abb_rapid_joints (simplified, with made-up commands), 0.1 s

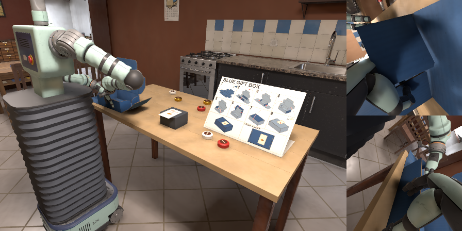R joints 38 54 -79 129 37 -47 23, 281 -71 59, 22 3 -98, 16 98 7, 74, tips 13 -4 105, 17 82 106, 3 83 105. L joints 10 46 -44 110 48 -22 -74, 410 130 48, 84 -11 -53, 18 98 7, 0, tips 16 -34 90, 16 -46 91, 5 -38 53. Torso joints 328. Base. Camera -392 -1217 545, 68 61 -41, 67 -74 1
T_ROB_R: MoveAbsJ [38.3,54.2,-78.9,128.6,36.5,-46.9,23.2], v10, fine, tool0;
T_ROB_R: g_MoveTo 74.3;
T_ROB_R: Set_thumb [12.5,-4.3,104.5];
T_ROB_R: Set_index [17.4,82.4,105.7];
T_ROB_R: Set_middle [2.9,82.9,105.2];
T_ROB_L: MoveAbsJ [10.0,45.7,-44.4,109.8,47.7,-21.6,-73.7], v10, fine, tool0;
T_ROB_L: g_MoveTo 0.0;
T_ROB_L: Set_thumb [16.4,-34.0,89.9];
T_ROB_L: Set_index [16.2,-45.9,90.5];
T_ROB_L: Set_middle [5.1,-37.6,52.8];
Set_torso [327.7];
Set_base [0.0,0.0,0.0];

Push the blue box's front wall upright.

T_ROB_R: MoveAbsJ [35.1,63.1,-78.6,133.1,34.8,-40.2,20.9], v400, fine, tool0;
T_ROB_R: g_MoveTo 65.3;
T_ROB_R: Set_thumb [12.5,0.6,104.5];
T_ROB_R: Set_index [17.4,78.4,105.7];
T_ROB_R: Set_middle [2.9,77.8,105.2];
T_ROB_L: MoveAbsJ [9.7,45.5,-44.4,109.6,47.1,-20.8,-74.4], v20, fine, tool0;
T_ROB_L: Set_thumb [18.0,-47.1,80.8];
T_ROB_L: Set_index [18.1,-34.4,82.5];
T_ROB_L: Set_middle [5.1,-37.5,53.1];
